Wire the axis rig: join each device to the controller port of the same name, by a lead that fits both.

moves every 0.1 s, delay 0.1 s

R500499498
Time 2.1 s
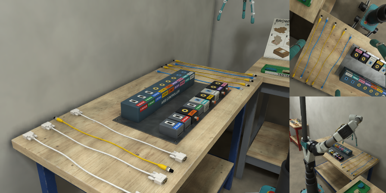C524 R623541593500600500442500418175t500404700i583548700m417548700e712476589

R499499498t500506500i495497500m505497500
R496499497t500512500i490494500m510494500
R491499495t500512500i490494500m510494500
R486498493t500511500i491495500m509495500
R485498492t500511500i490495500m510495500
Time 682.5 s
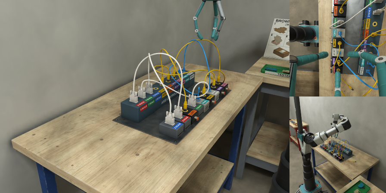C524 R573551528503600493457507590053t500468700i528516700m471517700e647481578

R518499540491536498500t500506500i495497500m510495500
R519498540491537499500t500504500i495497500m505497500
R519498541491537500500t500503499i496498499m502499499
R520499541491537501500t500508498i490494497m507496498
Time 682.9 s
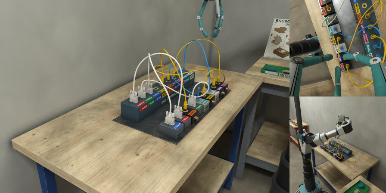C524 R578551540501598482494518598028t500480700i519511700m483510700e661485584

R520499541491536502500t500500499i499500500m501499500e555521513
R521500540491536502500t500498501i502502501e556521510
R521499540491536503500e557522507
R522499539491537504500i502501500e558525504
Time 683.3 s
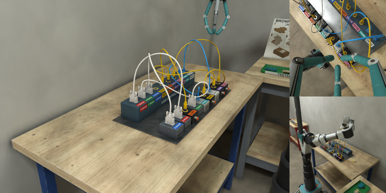C524 R583550551492596475527526592020t500483698i513508699m486508699e677492588

R522499539492537505500e559526501
R522500539493537506500
R521501537494536507500
R521504535494536508500
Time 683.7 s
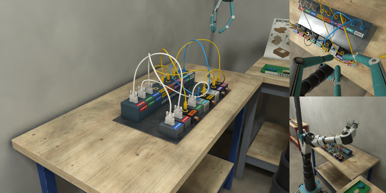C524 R589550566475593472562538568024t500481700i516510699m484509699e695499589

R518512529495536508500
R516521523496537508500
R513530517497537509500
R511536512498537509500
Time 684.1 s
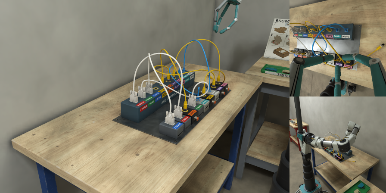C524 R594553577457588480580547537024t500481700i516510699m484509699e711510587

R510540509498537510500
R509541507499537510500
R508541506500537510500
R508541506501537509500
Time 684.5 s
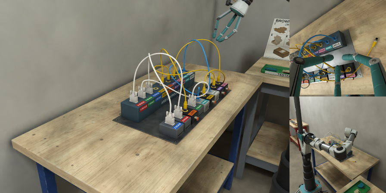C524 R596565582444583498583556503024t500481700i516510699m484509699e724521583

R507541505502537509500
R507541505503537509500
R506541505504537509500
R505541506505537509500
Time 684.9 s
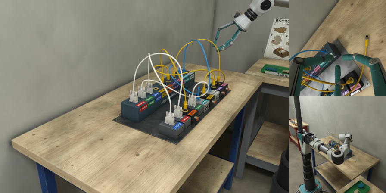C524 R599578586440577523572564473024t500481700i516510699m484509699e729527580

R503540506506537508500
R501541506507537508500e433472530
R498540505508537508500e408469534
R495540505509537507500
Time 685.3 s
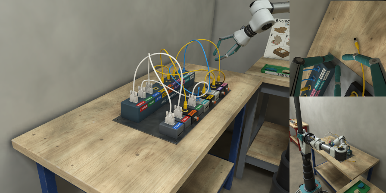C524 R601592590449571549552571452024t500481700i516510699m484509699e719521585

R493539504509537507500
R491538503509535506500e383513512
R492532501508529504500e403517503
R495523500506522503500e430515497
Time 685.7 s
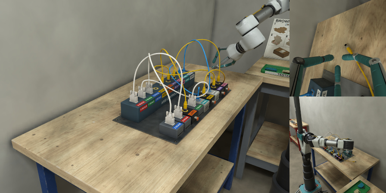C524 R601604594468562571526578443024t500481700i516510699m484509699e683517594

R498512499
R500506499502507501500
Rm499501500
hold
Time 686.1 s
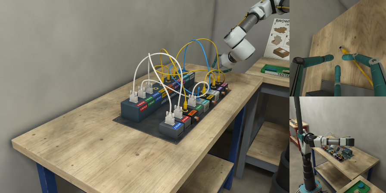C524 R600610595481558579513582444024t500481700i516510699m484509699e665521593

hold
hold
R500502503
R501506508
R502512516m500500501
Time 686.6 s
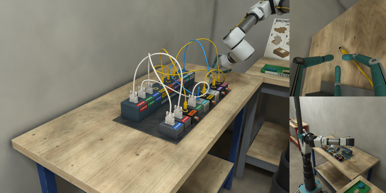C524 R600611595481557580513582444025t500481700i516510699m483510699e664521593

R502516521
R502519524
R501520524m501500499
R500520522
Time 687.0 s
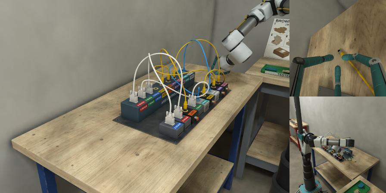C524 R600615601482557580513582444025t500481700i516510699m483510700e667523594

R499519518500499500500
R499516513
R499513508e501504500
R500510503
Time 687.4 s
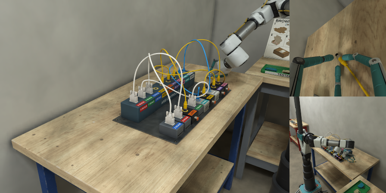C524 R600621607482557580513582444025t500481700i516510699m484510699e669525594

R500507500
hold
R500502499m499501501
hold
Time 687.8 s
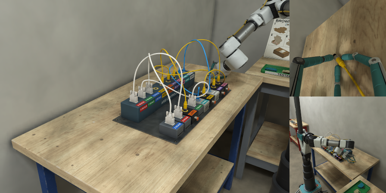C524 R600624609481557580513582444023t500481700i516508699m484508699e668526594

Ri500503501m499503501
Ri500504501
Rm498504501
Ri485494499m514494499
Ri485496499m514495499
Ri490498500m511497500
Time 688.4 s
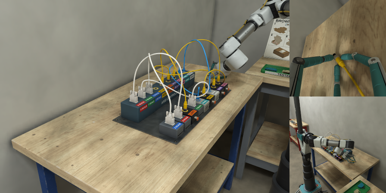C524 R600625609481558580513582444019t500481700i513506699m487506699e668526594

Ri491503499m510502499
hold
Ri491502498m510501498
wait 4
R500493499499500500500
R500487499498500499500
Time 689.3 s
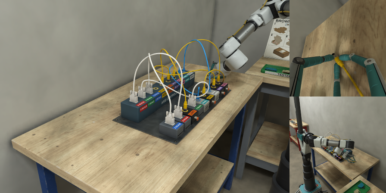C524 R600625609481557580513582444016t500481700i512504701m489504701e668526594

R500477500497500499500
R500471499496500499500
R500470499496500499500
R500474499496500499500e519484501
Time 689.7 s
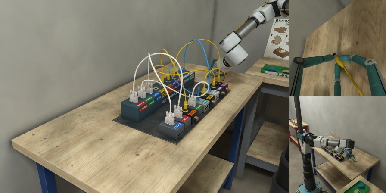C524 R600620609481560578514580442017t500481700i512506701m489506702e672523594

R500482499
hold
hold
hold
